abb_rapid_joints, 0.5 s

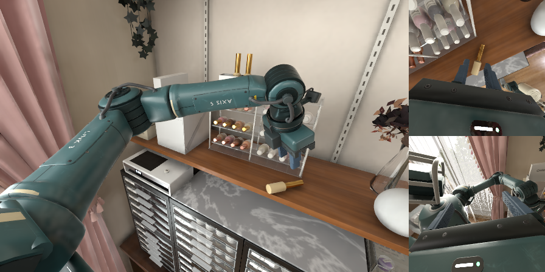R joints 82 29 -22 96 -42 85 -20, 333 -83 400, -37 91 -18, 93 38 -1, 110. L joints 101 32 -85 96 -98 82 25, 545 89 111, 41 -14 -90, -61 -78 -15, 34. Torso joints 449. Camera 106 50 371, 74 49 -46, 55 -83 0
T_ROB_R: MoveAbsJ [81.6,29.3,-21.8,95.5,-42.0,84.8,-20.1], vmax, fine, tool0;
T_ROB_R: g_MoveTo 110.0;
T_ROB_L: MoveAbsJ [100.9,32.2,-84.6,95.7,-97.6,82.0,25.0], vmax, fine, tool0;
T_ROB_L: g_MoveTo 34.2;
Set_torso [449.0];

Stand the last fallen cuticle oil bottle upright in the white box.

T_ROB_R: MoveAbsJ [81.5,29.3,-21.8,95.6,-42.0,84.8,-20.1], vmax, fine, tool0;
T_ROB_L: MoveAbsJ [99.1,28.3,-87.3,90.9,-95.8,81.1,20.2], vmax, fine, tool0;
